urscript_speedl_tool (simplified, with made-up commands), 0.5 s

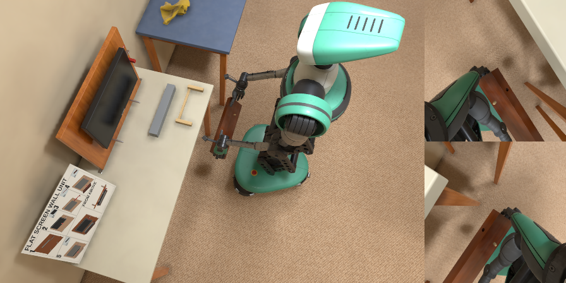R 96 1652 894, -33 69 -64, 16 71 68, 96, tips 15 -36 107, 21 130 107, 4 131 108, -13 131 105, -31 125 83. L 12 1650 630, 8 68 73, 23 -72 65, 96, tips 15 36 106, 21 -130 107, 4 -131 107, -13 -131 104, -31 -125 83. Base. Camera 2302, -2 93 36, 100 2 0

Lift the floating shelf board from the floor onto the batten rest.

right: speedl(in_tool([0.016, -0.074, -0.069, 0.00, -0.01, 0.01]), a=5)
right: rq_move(0)
right: set_thumb([0.000, 0.000, 0.000])
right: set_index([0.000, 0.000, 0.000])
right: set_middle([0.000, 0.000, 0.000])
right: set_ring([0.000, 0.000, 0.000])
right: set_little([0.000, 0.000, 0.000])
left: speedl(in_tool([0.013, 0.077, -0.068, 0.00, 0.00, 0.00]), a=5)
left: rq_move(0)
left: set_thumb([0.000, 0.000, 0.000])
left: set_index([0.000, 0.000, 0.000])
left: set_middle([0.000, 0.000, 0.000])
left: set_ring([0.000, 0.000, 0.000])
left: set_little([0.000, 0.000, 0.000])
set_base([0.000, 0.000, 0.000])
